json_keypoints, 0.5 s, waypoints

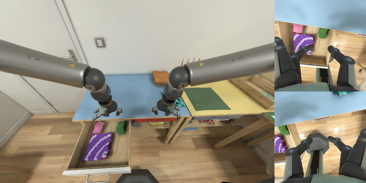R 451 -161 925, 17 -2 -99, -8 -100 0, 42, tips 0 -31 145, 23 103 129, 0 29 147, -23 103 129. L 450 143 925, 17 2 -98, 9 -100 0, 42, tips 0 31 145, 23 -101 131, 0 -29 147, -23 -103 129. Base. Camera 137 -1 1412, 73 -2 -69, -3 -100 0
{"right": {"points": [430.5, -158.7, 1043.4, 453.5, -130.2, 925.1, 448.4, -191.6, 925.3], "thumb": [0.0, -30.7, 145.2], "index": [23.0, 102.6, 129.1], "middle": [0.0, 28.6, 146.7], "ring": [-23.0, 102.5, 128.9]}, "left": {"points": [429.1, 141.0, 1043.4, 452.6, 112.2, 925.2, 447.0, 173.6, 925.2], "thumb": [0.0, 30.6, 145.0], "index": [23.0, -100.6, 131.0], "middle": [0.0, -28.8, 146.9], "ring": [-23.0, -102.7, 128.9]}, "base": [0.0, 0.0, 0.000]}

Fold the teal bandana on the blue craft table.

{"right": {"points": [430.9, -159.6, 1043.1, 453.8, -130.8, 924.8, 448.7, -192.5, 924.9], "thumb": [0.0, -30.9, 145.1], "index": [23.0, 102.7, 129.1], "middle": [0.0, 29.0, 146.7], "ring": [-23.0, 103.2, 129.5]}, "left": {"points": [429.6, 140.2, 1043.4, 452.9, 111.5, 925.1, 447.4, 172.8, 925.2], "thumb": [0.0, 31.2, 144.9], "index": [23.0, -103.6, 128.0], "middle": [0.0, -28.3, 146.8], "ring": [-23.0, -102.6, 129.0]}, "base": [63.8, -140.7, 0.002]}
